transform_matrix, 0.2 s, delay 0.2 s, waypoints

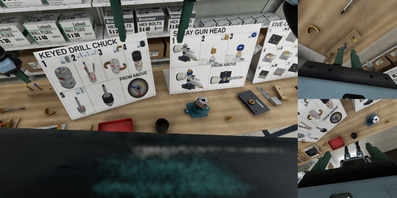R 365 7 393, 0 0 -100, 0 -100 0, 110. L 485 587 112, 5 1 -100, 69 72 5, 22. Base. Camera 111 3 530, 56 2 -83, 4 -100 0
right matrix: 1.000 0.001 -0.001 0.365 0.001 -1.000 0.000 0.007 -0.001 0.000 -1.000 0.393; gripper: 0.110
left matrix: -0.720 0.692 0.051 0.485 0.694 0.720 0.015 0.587 -0.027 0.046 -0.999 0.112; gripper: 0.022
base: 0.000 0.000 0.000

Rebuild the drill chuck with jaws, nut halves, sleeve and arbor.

right matrix: 1.000 0.000 0.000 0.365 0.000 -1.000 0.000 0.007 0.000 0.000 -1.000 0.393
left matrix: -0.716 0.696 0.053 0.486 0.697 0.716 0.016 0.580 -0.027 0.048 -0.998 0.078
